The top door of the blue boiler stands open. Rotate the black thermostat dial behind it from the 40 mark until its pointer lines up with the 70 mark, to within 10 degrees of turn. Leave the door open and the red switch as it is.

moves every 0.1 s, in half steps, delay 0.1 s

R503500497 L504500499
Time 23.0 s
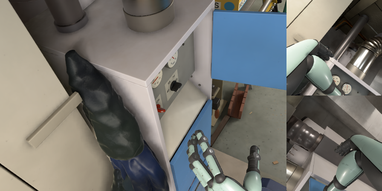C546 R604596432403508476476507597096t515488623i521606624m504606625r487607622e683655460 L517604307511503599590542489096t515512623i521394624m504394625r487393622e538694260

L504498509496498501500t500497501i500503501m500504500r500504500
L504496526491492504500t500493501i500507501m500507500r500507500
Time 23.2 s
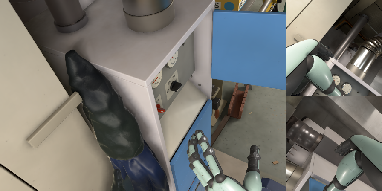C546 R604596432403508476476507597096t515488623i521606624m504606625r487607622e683655460 L517604308511504599590542488096t515512623i521395624m504395625r487394622e538694260

L506498550485486508500t500490501i500510501m500510500r500510500
L508500574478480512500t500489500i500510500m500511500r500510500
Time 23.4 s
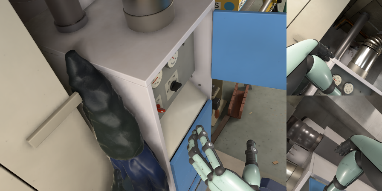C546 R604596432403508476476507597096t515488623i521606624m504606625r487607622e683655460 L517604313506509599589544491089t515505624i521402626m504401625r488400622e537692258

L507506587475478515500t500490500i500510500m500511500r500511500
L506510589473478517500t500489500i500510500m500511500r500511500e486464501
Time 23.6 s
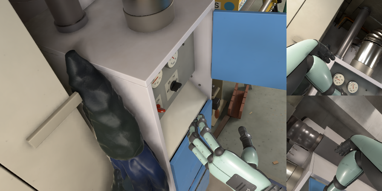C546 R604596432403508476476507597096t515488623i521606624m504606625r487607622e683655460 L517605323497519598588548493076t515499624i521408625m504408625r488407622e536688256

L503518588474480519500t500489500i500511500m500511500r500511500e483468516
L503524588476480518500t500488500i500511500m500511500r500511500
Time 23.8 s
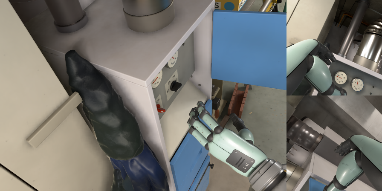C546 R604596432403507476476507597096t515488623i521606624m504606625r487607622e683655460 L517607332488528595585553495062t515492624i521415626m504415625r488414622e535684257

L503530588476480520500t500489500i500511500m500511500r500511500
L504534583476482520500t500495500i500502500m500501500r500506500
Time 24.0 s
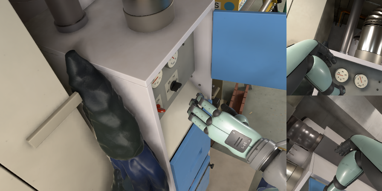C546 R604596432403508476476507597096t515488623i521606624m504606625r487607622e683655460 L517610342479535591581559496048t515485624i521422626m504421625r488421622e533680259

L504540583475484523500t501484498i500508499m500504499r500504500
L504544581475484525500t500501500i500502500m500502500
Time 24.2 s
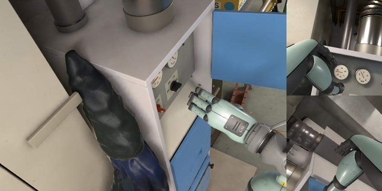C546 R604596432403508476476507597096t515488623i521606624m504606625r487607622e683655460 L516615351470542586576565495043t515481624i521423625m504422625r488424622e531678263

L505548577478486526500t499500500m500504500
L506552573480486528500
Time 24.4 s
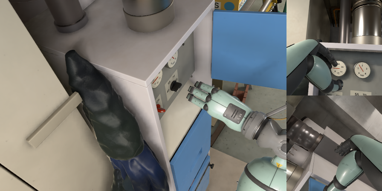C546 R604596432403508476476507597096t515488623i521606624m504606625r487607622e683655460 L516620359462546580570571493039t515480624i521426625m504425625r488425622e530679269

L508556566481486530500t500501500
L511558561483486531500
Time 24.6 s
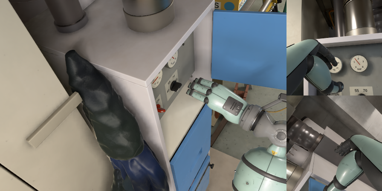C546 R604596432403508476476507597096t515488623i521606624m504606625r487607622e683655460 L517627366452547575562578491040t515480624i521426626m504426625r488425622e530681274

L513558552485488531500
L515558546485488532500
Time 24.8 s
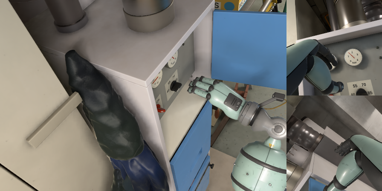C546 R604596432403508476476507597096t515488623i521606624m504606625r487607622e683655460 L517633372444545569553584489040t515481624i521426626m504426625r488425622e531685278

L517558537488488534500
L519556528490488535500e515544511
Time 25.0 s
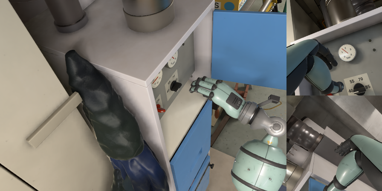C546 R604596432403508476476507597096t515488623i521606624m504606625r487607622e683655460 L519639377435541565543589487040t515481624i521426626m504426625r488425622e532689280

L521550519492490533500e515540502
L521542509495492528500e516536500
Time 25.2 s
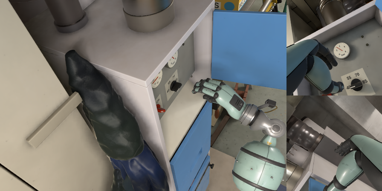C546 R604596432403508476476507597096t515488623i521606624m504606625r487607622e683655460 L521645379428534561532594485040t515481624i521426626m504426625r488425622e533693280

L519530503497494521500e515530500
L516520500500494515500e508520500
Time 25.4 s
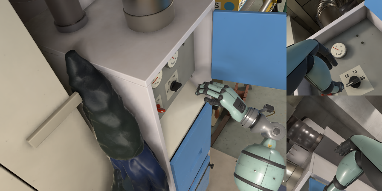C546 R604596432403508476476507597096t515488623i521606624m504606625r487607622e683655460 L522648379424529558525596485040t515481624i521426626m504426625r488425622e535696279

L512510499500496510500e507514504
hold
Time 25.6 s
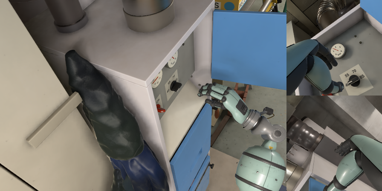C546 R604596432403508476476507597096t515488623i521606624m504606625r487607622e683655460 L524650380422525557520597485040t515481624i521426626m504426625r488425622e536698279

hold
hold
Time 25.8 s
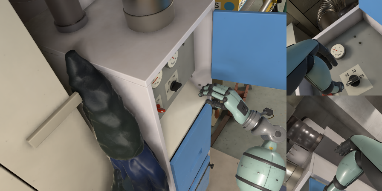C546 R604596432403508476476507597096t515488623i521606624m504606625r487607622e683655460 L523650379422525557521597485040t515481624i521426626m504426625r488425622e536698279

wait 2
L503496495
hold
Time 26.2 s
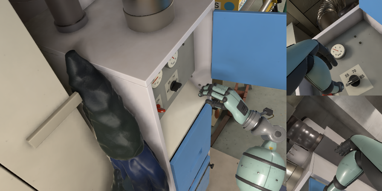C546 R604596432403508476476507597096t515488623i521606624m504606625r487607622e683655460 L523650379422525557521597485040t515481624i521426626m504426625r488425622e536698279

L503496497
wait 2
L489500513t500499500i500503500m500502500r500502500
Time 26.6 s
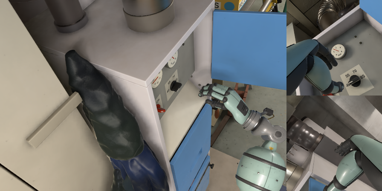C546 R604596432403508476476507597096t515488623i521606624m504606625r487607622e683655460 L523650379422525557521597485040t515481624i521426626m504426625r488425622e536698279

L474504529t500496500i500506500m500505500r500505500
L461506543r500505500
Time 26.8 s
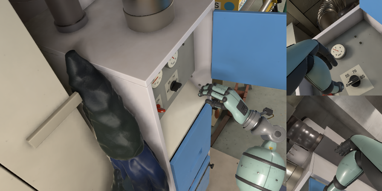C546 R604596432403508476476507597096t515488623i521606624m504606625r487607622e683655460 L521650382422525557521597485037t515480624i521428626m504428625r488427622e536698281

L454508547500500498500t500496500i500505500m500505500r500505500e498496532
L452508547t500496500i500502500e496492532
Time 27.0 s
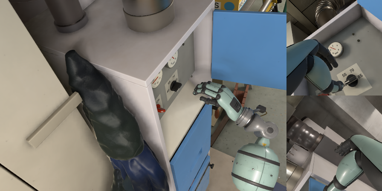C546 R604596432403508476476507597096t515488623i521606624m504606625r487607622e683655460 L517651386422526557521597485032t515477624i521431626m504430625r488429622e536698284

L455508542t500499500i500502500m500501500r500502500
L461508534t500492499i500505499m500502500
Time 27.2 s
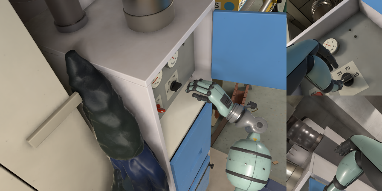C546 R604596432403508476476507597096t515488623i521606624m504606625r487607622e683655460 L510652392422526557521596485028t515475624i521433626m504432625r488432622e535697286

L469508524t500499500i500500499m500501500
L475506516t500497500i500501500
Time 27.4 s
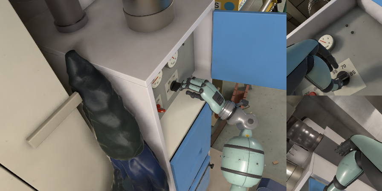C546 R604596432403508476476507597096t515488623i521606624m504606625r487607622e683655460 L507653395422527557522596485023t515472624i521435625m504433625r488432622e536698288

L484504512t500502500i500497500m500499500
L493500506t500501500
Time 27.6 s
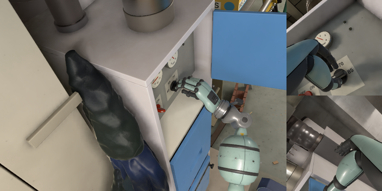C546 R604596432403508476476507597096t515488623i521606624m504606625r487607622e683655460 L505654397422526557521596485023t515472624i521434625m504433625r488432622e536698289

L500498500i500499500
hold
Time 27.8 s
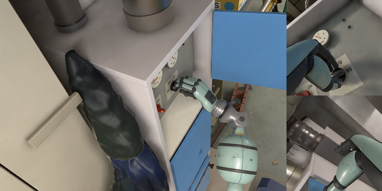C546 R604596432403508476476507597096t515488623i521606624m504606625r487607622e683655460 L504654398422526557521596485025t515473624i521433625m504432625r488432622e536698289

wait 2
Li500501500m500502500r500502500
L502498500498500500500t500496500i500504500m500505500r500505500
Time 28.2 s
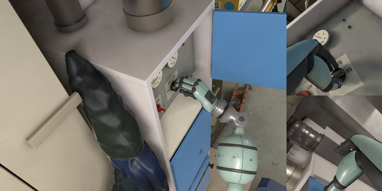C546 R604596432403508476476507597096t515488623i521606624m504606625r487607622e683655460 L504654397422526557521596485025t515473624i521433625m504432625r488432622e536698289

Lr500505500
L503498497499500502500i500504500m500505500r500505500
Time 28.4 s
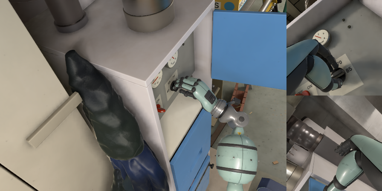C546 R604596432403508476476507597096t515488623i521606624m504606625r487607622e683655460 L504654398422527557521596484021t515472624i521435625m504435625r488435622e536698289

L503498497497500503500t500497500i500504500m500505500r500505500
L503498497495500503500i500504500m500505500r500505500
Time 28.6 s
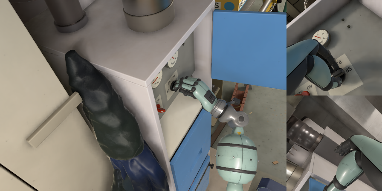C546 R604596432403508476476507597096t515488623i521606624m504606625r487607622e683655460 L504655398422526557520596483017t515469624i521437625m504438625r488438622e535698288

L503496497492500508500t500497500i500504500m500505500r500505500
L504498499484500512500t500497500i500505500m500500499r500505500
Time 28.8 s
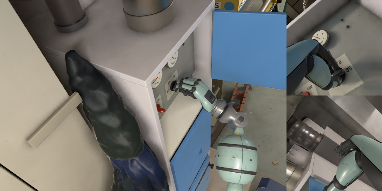C546 R604596432403508476476507597096t515488623i521606624m504606625r487607622e683655460 L504654397422527556519596481013t515468624i521440625m504440626r488441622e535697288

L504498499477500516500t500497500i501500500m500499499r500505500e488474495
L504500499472500519500t500497501i500499500m500499500r500505500
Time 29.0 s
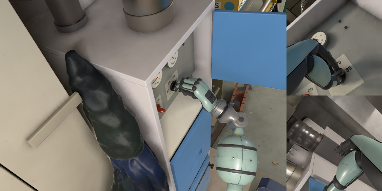C546 R604596432403508476476507597096t515488623i521606624m504606625r487607622e683655460 L504654398420526554514596475010t515466624i521441626m504441625r488444622e534694286

L504500499470500522500t500501500i500503499r500502500
L504500499468500522500t501489496i499511497m500504499
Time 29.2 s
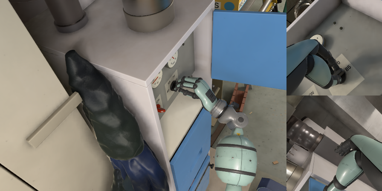C546 R604596432403508476476507597096t515488623i521606624m504606625r487607622e683655460 L504654397418526551507593464011t516466625i521438626m504440625r488447622e532691284

L502500500468502522500t502477490i499519493m500507497
L502502501468502522500t503468484i499524490m500509495e488464493
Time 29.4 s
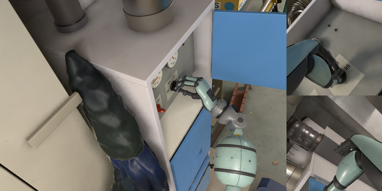C546 R604596432403507476476507597096t515488623i521606624m504606625r487607622e683655460 L504654397416524548499589454009t516465624i521439626m504442625r488447622e531687282

L502502500468500522500
L502500500468500522500t503471487i500524490m501508497
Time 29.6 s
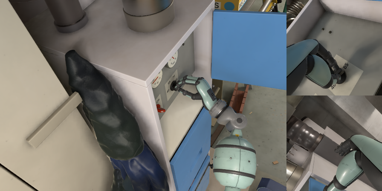C546 R604596432403507476476507597096t515488623i521606624m504606625r487607622e683655460 L505655397414522546490581442000t516458622i516442625m504445623r488447622e530683280

L496500501468500522500t502476488i504520492m501506498
L496502501468500522500t503474487i502521492m501507498r500501500
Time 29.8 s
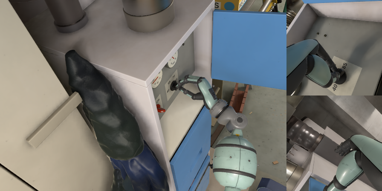C546 R605596432403507476476507597096t515488623i521606624m504606625r487607622e683655460 L505654397412521544485574435000t516458622i520444625m504445623r488447622e529679279

L496504501468500522500t503473486m500508497r501505498
L496504499468500522500e494466500
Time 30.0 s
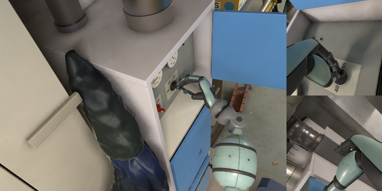C546 R605596432403507476476507597096t515488623i521606624m504606625r487607622e683655460 L505654397411518542479565427000t516459622i525448624m505444624r487447622e528676277

L494504500468500522500
L491504498468498522500
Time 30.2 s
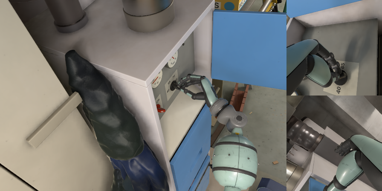C546 R605596432403507476476507597096t515488623i521606624m504606625r487607622e683655460 L505654398410515540473554420000t515459622i525452623m504444625r488448622e528671276

L491504498468498522500
L491502498470500522500
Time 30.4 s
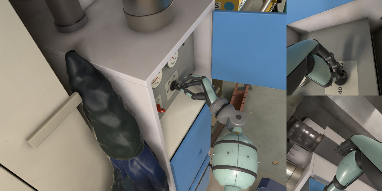C546 R605596432403507476476507597096t515488623i521606624m504606625r487607622e683655460 L505655398409512539469542415000t515459623i525452623m504444625r488448622e527668276

L491502498470500522500e497460511
L491502498468498522500e496460509
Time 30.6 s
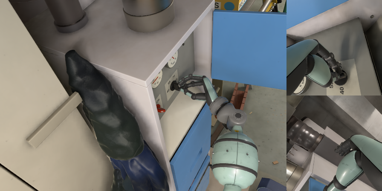C546 R605596432403507476476507597096t515488623i521606624m504606625r487607622e683655460 L505655398408508538466530411000t515459623i525452623m504444625r488448622e527663275

L491502498468498522500e497466513
L491500498468498522500e500468515
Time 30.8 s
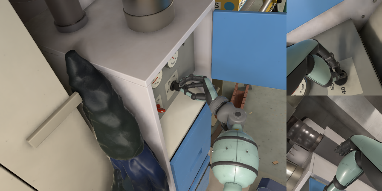C546 R605596432403507476476507597096t515488623i521606624m504606625r487607622e683655460 L505655398407505537464516408000t515459623i525452623m504444625r488448622e527659275

L491500496469498524500e500464515
L491500496471498524500e500468516
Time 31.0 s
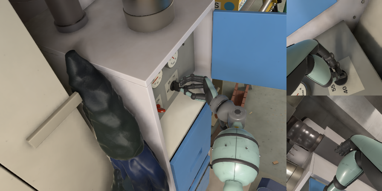C546 R605596432403507476476507597096t515488623i521606624m504606625r487607622e683656460 L505655397407500537463499407000t515459623i525452623m504444625r488448622e527655275

L491500496470498522500
L491498496468498522500
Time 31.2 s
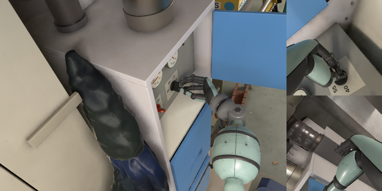C546 R605596432403507476476507597096t515488623i521606624m504606625r487607622e683655460 L505655397407498537463489408000t515459623i525452623m504444625r488448622e528651275

L491498496469498524500
L491498496471500524500
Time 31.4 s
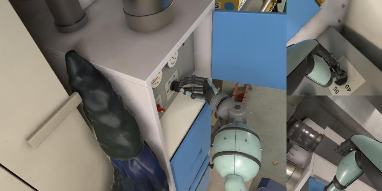C546 R605596432403507476476507597096t515488623i521606624m504606625r487607622e683655460 L505656397407494537465475410000t515459623i525452623m504444625r488448622e528647276

L491498496471500524500
L491496498468498522500
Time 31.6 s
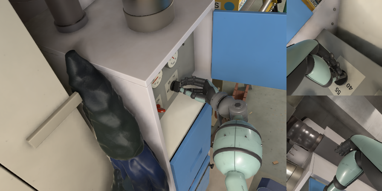C546 R605596432403507476476507597096t515488623i521606624m504606625r487607622e683655460 L505656397408491539467463413000t515459623i525452623m504444625r488448622e528644276

L491496498472498521500
L491496498476498518500
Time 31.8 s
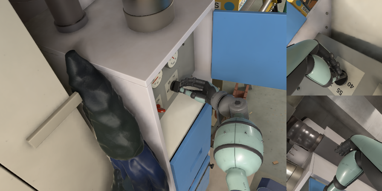C546 R605596432403507476476507597096t515488623i521606624m504606625r487607622e683655460 L505656397409488540471450418000t515459623i525452623m504444625r488448622e529641278

R500498498 L491496498481498515500
L491494498486500512500
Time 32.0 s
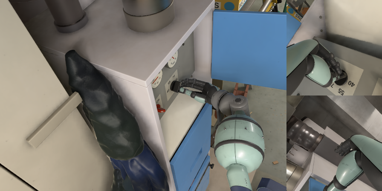C546 R605596432403507476476507597096t515488623i521606624m504606625r487607622e683655460 L505656397410486541474442423000t515459623i525452623m504444625r488448622e529639278

hold
hold
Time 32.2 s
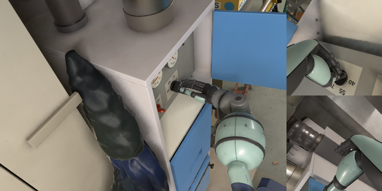C546 R605596432403507476476507597096t515488623i521606624m504606625r487607622e683655460 L505656397411485542476437426000t515459623i525452623m504444625r488448622e530638278

hold
L501498498t504475488i495508495m500507496r500502498
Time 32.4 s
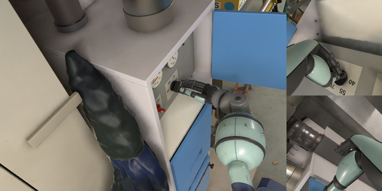C546 R605596432403507476476507597096t515488623i521606624m504606625r487607622e683655460 L505656397411485542476437426000t515459623i525452623m504444625r488448622e530638278

L510500498500498502500t502491496i496499499m500499499r500496500
L513500495497500505500t501510501i498486502m500491500r499484502
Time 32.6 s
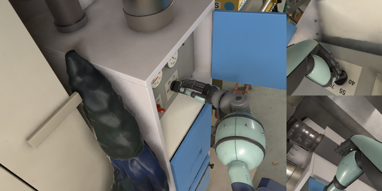C546 R604596432403508476476507597096t515488623i521606624m504606625r487607622e683655460 L505656397410484541477437426000t514459622i521451623m504444624r487447621e530638279

L515500494493500506500t501517502i501486502r500487501e500492518
L511496493491500506500i500485502m500489501r500492499
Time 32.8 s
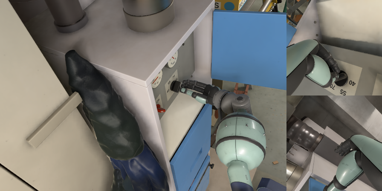C546 R604596432403508476476507597096t515488623i521606624m504606625r487607622e683655460 L506656396411483542478435427011t515465623i522441625m504437625r487436623e530637279

L509496496491500506500i499490501r501495499
hold
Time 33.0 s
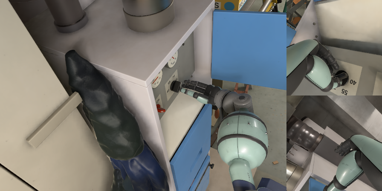C546 R604596432403507476476507597096t515488623i521606624m504606625r487607622e683655460 L507656396411483542480432429026t515474624i521433625m504432625r487434621e530635279

hold
hold
